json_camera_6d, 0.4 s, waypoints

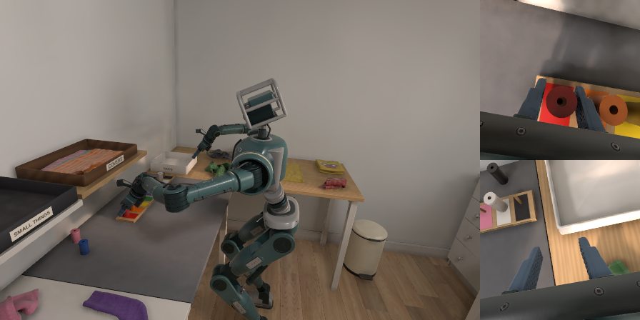R -283 -30 1710, -63 70 34, 13 -34 93, 52. L -542 238 1257, -61 70 37, 17 -33 93, 40. Base. Camera 732, 6 -93 -35
{"right": {"position": [-0.283, -0.030, 1.710], "rotation": [-0.766, -0.630, -0.123, 0.128, -0.338, 0.933], "gripper": 0.052}, "left": {"position": [-0.542, 0.238, 1.257], "rotation": [-0.770, -0.633, -0.083, 0.175, -0.334, 0.926], "gripper": 0.040}, "base": [0.000, 0.000, 0.000]}

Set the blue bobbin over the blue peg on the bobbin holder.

{"right": {"position": [-0.283, -0.030, 1.710], "rotation": [-0.766, -0.630, -0.123, 0.128, -0.338, 0.933], "gripper": 0.052}, "left": {"position": [-0.539, 0.228, 1.253], "rotation": [-0.770, -0.633, -0.083, 0.174, -0.334, 0.926], "gripper": 0.040}, "base": [0.000, 0.000, 0.000]}
